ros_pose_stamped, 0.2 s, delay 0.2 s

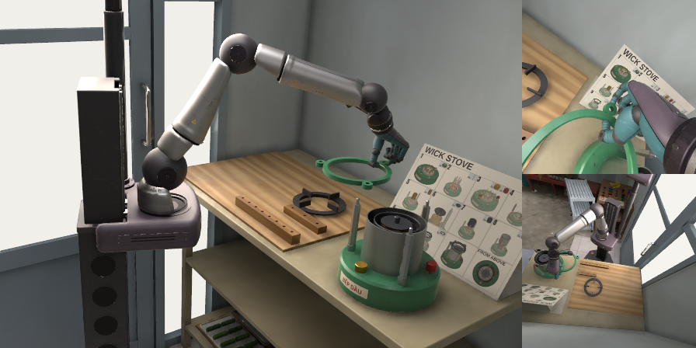R 657 -34 236, -6 1 -100, 93 36 -6, 20, tips 16 22 108, 17 69 107, 6 45 63, -10 43 56, -22 42 51. Base. Camera -28 -1377 776, 23 90 -37, 97 -22 6
pose: {position: {x: 0.6573, y: -0.0342, z: 0.2358}, orientation: {x: -0.564, y: -0.825, z: 0.014, w: 0.029}}
gripper: {position: 0.0205}
thumb: {thumb_x: 0.0165, thumb_y: 0.0216, thumb_z: 0.1077}
index: {index_x: 0.0170, index_y: 0.0693, index_z: 0.1070}
middle: {middle_x: 0.0061, middle_y: 0.0448, middle_z: 0.0628}
ring: {ring_x: -0.0103, ring_y: 0.0431, ring_z: 0.0560}
little: {little_x: -0.0219, little_y: 0.0417, little_z: 0.0505}
base: {forward: 0.0000, left: 0.0000, turn_left: 0.000}

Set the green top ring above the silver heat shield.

pose: {position: {x: 0.6829, y: -0.1505, z: 0.2660}, orientation: {x: -0.568, y: -0.822, z: 0.018, w: 0.036}}
gripper: {position: 0.0051}
thumb: {thumb_x: 0.0181, thumb_y: 0.0388, thumb_z: 0.1006}
index: {index_x: 0.0195, index_y: 0.0542, index_z: 0.1010}
middle: {middle_x: 0.0061, middle_y: 0.0448, middle_z: 0.0627}
ring: {ring_x: -0.0107, ring_y: 0.0425, ring_z: 0.0558}
little: {little_x: -0.0212, little_y: 0.0411, little_z: 0.0510}
